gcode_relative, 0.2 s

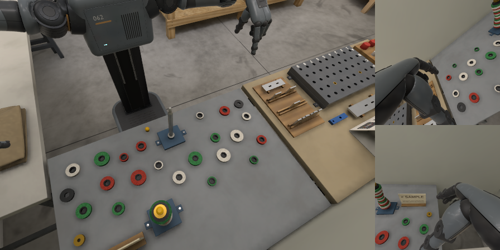R 587 -410 1125, 13 48 -87, 92 -38 -8, 96, tips 17 -13 122, 29 106 123, 6 107 125, -18 107 121. L 457 368 1148, 0 0 -100, -100 0 0, 71, tips 17 13 122, 29 -105 124, 6 -44 76, -13 -40 69. Camera 873 -102 1555, -42 27 -87, 45 89 6

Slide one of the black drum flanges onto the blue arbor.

T1 G91 G1 X0.0 Y0.0 Z0.0 A0.0 B0.0 C0.0 S95.4
T1 M100 (middle) 0.0 -23.9 -2.0
T1 M100 (ring) 1.0 -15.8 1.9
T2 G91 G1 X0.0 Y0.0 Z0.0 A0.0 B0.0 C0.0 S70.7
